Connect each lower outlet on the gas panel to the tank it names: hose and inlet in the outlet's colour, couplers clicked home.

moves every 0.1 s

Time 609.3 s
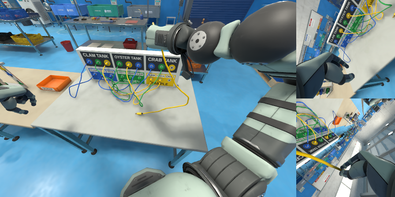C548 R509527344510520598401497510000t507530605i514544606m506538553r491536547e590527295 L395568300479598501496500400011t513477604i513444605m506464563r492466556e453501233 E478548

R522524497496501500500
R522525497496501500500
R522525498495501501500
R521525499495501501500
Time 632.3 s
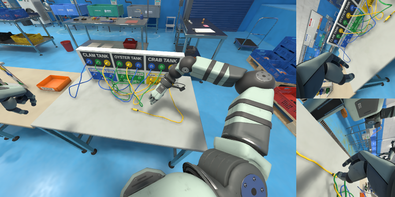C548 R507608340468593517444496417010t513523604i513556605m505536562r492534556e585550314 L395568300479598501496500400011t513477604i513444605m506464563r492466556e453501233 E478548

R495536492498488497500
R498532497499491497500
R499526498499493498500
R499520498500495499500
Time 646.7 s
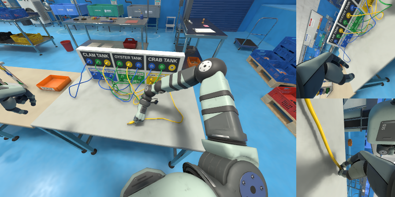C548 R481628323441581495504497400000t511529605i518544606m506538553r492535548e554544322 L395568300479598501496500400011t513477604i513444605m506464563r492466556e453501232 E478548

R511476504501511507500
R513475505501514509500
R514475506501515510500
R514476508502516510500
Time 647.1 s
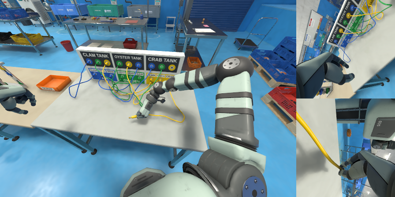C548 R486618326432573508485498401000t510530605i518544606m506538553r492536547e570542318 L395568300479598501496500400011t513477604i513444605m506464563r492466556e453501233 E478548

R516476511502516510500
R518477513502515509500e541507481
R520478515503514508500e540508479
R522478517504514506500
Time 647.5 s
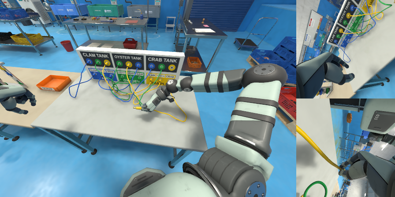C548 R493608332427563527464497407000t510530605i518544606m506538553r492536547e588544310 L395568300479598501496500400011t513477604i513444605m506464563r492466556e453501233 E478548

R523478518504515506500
R522478518504515506500
R522479518503514506500
R522480519503514505500
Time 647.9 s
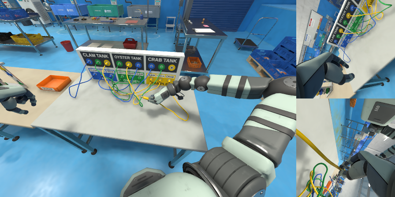C548 R502599341429554545445498417000t510530605i518544606m506538553r492536547e601548300 L395568300479598501496500400011t513477604i513444605m506464563r492466556e453501233 E478548

R523482521503515504500
R522483521503516504500e520526483
R522485523503517503500e519535486
R523488524503518502500e512534490
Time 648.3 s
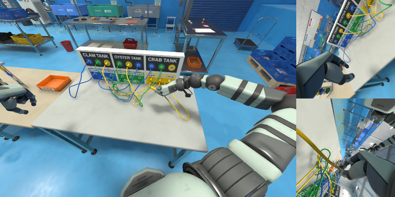C548 R512592352438548563427497431000t510530605i518544606m506538553r492536547e610559293 L395568300479598501496500400011t513477604i513444605m506464563r492466556e453501233 E478548

R523490525502518501500e509529493
R522490525502518501500
R522492525501518500500
R522491526501518500500
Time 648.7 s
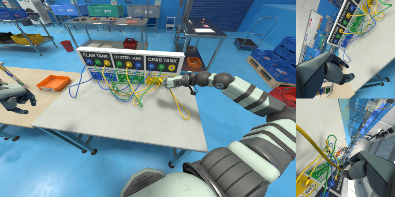C548 R523588364457546578412497453000t510530605i518544606m506538553r492536547e613569290 L395568300479598501496500400011t513477604i513444605m506464563r492466556e453501233 E478548

R522495526501517501500
R522500527500516501500
R522505528498514501500
R522509528497512501500e498495506
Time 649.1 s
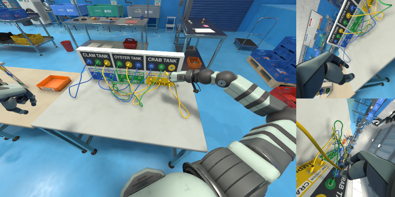C548 R533588376475546585403495475000t510530605i518544606m506538553r492536547e612569290 L395568300479598501496500400011t513477604i513444605m506464563r492466556e453501233 E478548

R520512527497510502500
R516514524497508502500
R512510520499505501500
R508509514499503500500
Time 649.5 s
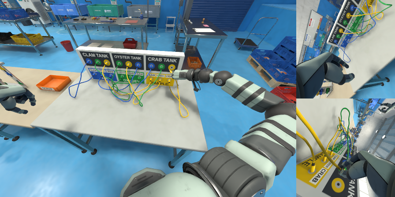C548 R541593387484549586401492487000t510530605i518544606m506538553r492536547e611566293 L395567300479598501496500400011t513477604i513444605m506464563r492466556e453501233 E478548

R504506508
R501503504500501500500
R500501501
hold
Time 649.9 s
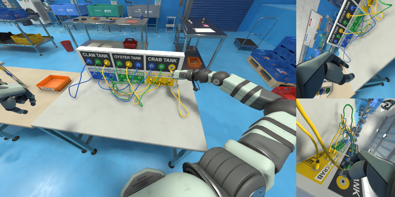C548 R542596390486550586401492488000t510530605i518544606m506538553r492536547e609564294 L395567300479598501496500400011t513477604i513444605m506464563r492466556e453501233 E478548

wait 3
R499498498
hold
R499497498
hold
hold
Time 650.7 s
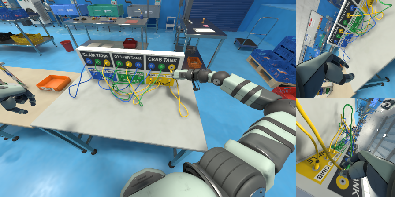C548 R542595390486550586401492488000t510530605i518544606m506538553r492536547e609564294 L395567300479598501496500400011t513477604i513444605m506464563r492466556e453501233 E478548

hold
R500499499499502500500
R500498500498504500500
R500496501497506500500
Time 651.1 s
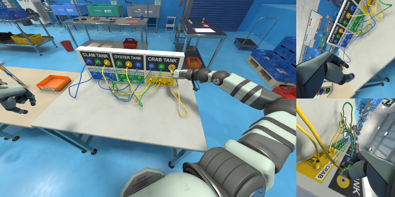C548 R542595390489551585401492492000t510530605i518544606m506538553r492536547e609564294 L395567300479598501496500400011t513477604i513444605m506464563r492466556e453501233 E478548

R501495501496507500500
R501495501495508500500
R501495501496509500500
R500496501497507500500
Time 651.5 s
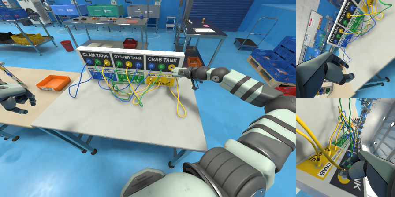C548 R543594391499557582401491505000t510530605i518544606m506538553r492536547e608561295 L395567300479598501496500400011t513477604i513444605m506464563r492466556e453501233 E478548

R500496500497505500500
hold
R500498499
hold
